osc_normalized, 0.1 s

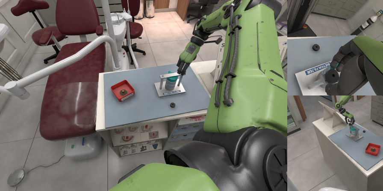R 439 -489 155, 8 2 -100, -32 95 -1, 35, tips 14 21 124, 24 71 125, 6 71 125, -10 40 66. Base. Camera 113 -38 628, 50 -30 -81, -52 -86 0

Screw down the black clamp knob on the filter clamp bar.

[0.000, 0.000, 0.000, 0.000, 0.000, 0.000, 0.31, 0.005, 0.013, 0.000, 0.000, -0.007, 0.000, 0.000, -0.008, 0.001, 0.000, 0.000, 0.000, 0.000, 0.000, 0.000]
